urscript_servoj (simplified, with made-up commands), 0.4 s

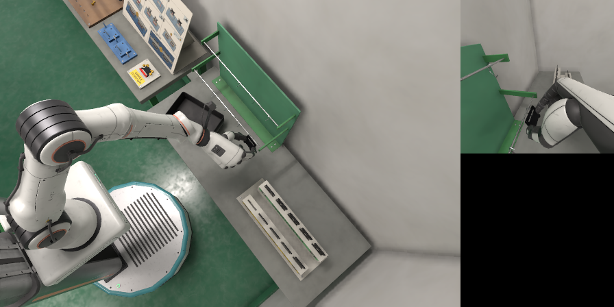R joints -3 34 119 90 -49 34, 698 -118 157, 66 -3 -75, -2 -100 2, 19, tips 22 38 177, 21 93 178, 9 63 96, -14 59 86, -30 57 78. Torso joints 578. Base. Camera 434 -340 1186, 18 22 -96, 79 -61 0
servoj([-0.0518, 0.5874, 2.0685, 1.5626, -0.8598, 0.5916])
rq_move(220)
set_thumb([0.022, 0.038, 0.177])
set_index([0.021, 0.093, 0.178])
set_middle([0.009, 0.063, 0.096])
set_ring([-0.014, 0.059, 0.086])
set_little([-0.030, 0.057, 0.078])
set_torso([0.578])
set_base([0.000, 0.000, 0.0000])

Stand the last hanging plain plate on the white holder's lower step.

servoj([-0.0493, 0.5336, 2.0677, 1.6999, -0.8228, 0.3797])
rq_move(248)
set_thumb([0.022, 0.042, 0.176])
set_index([0.022, 0.088, 0.177])
set_ring([-0.014, 0.059, 0.085])
set_little([-0.030, 0.057, 0.077])
